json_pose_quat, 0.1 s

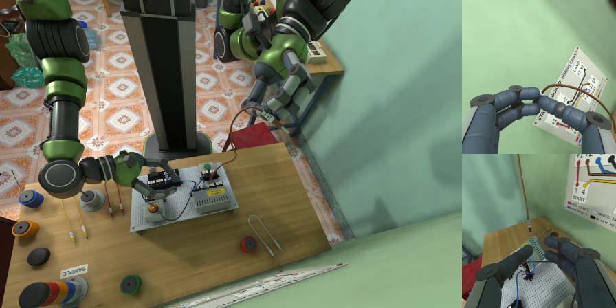R 504 55 247, 24 91 -35, 96 -26 -1, 16, tips 0 -17 146, 12 16 147, -12 16 146. L 547 221 578, 95 -30 -10, -25 -50 -83, 0, tips 0 8 130, 12 -8 131, -12 -5 130. Base. Camera 733 119 801, -49 16 -86, 9 99 13
{"right": {"position": [0.504, 0.055, 0.247], "rotation": [0.349, -0.654, -0.496, -0.451], "gripper": 0.016, "thumb": [0.000, -0.017, 0.146], "index": [0.012, 0.016, 0.147], "middle": [-0.012, 0.016, 0.146]}, "left": {"position": [0.547, 0.221, 0.578], "rotation": [0.224, -0.595, 0.446, -0.630], "gripper": 0.000, "thumb": [0.000, 0.008, 0.130], "index": [0.012, -0.008, 0.131], "middle": [-0.012, -0.005, 0.130]}, "base": [0.000, 0.000, 0.000]}

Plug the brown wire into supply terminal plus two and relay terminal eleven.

{"right": {"thumb": [0.000, -0.018, 0.146], "index": [0.012, 0.017, 0.147]}, "left": {"thumb": [0.000, 0.005, 0.128], "index": [0.012, -0.003, 0.128]}}
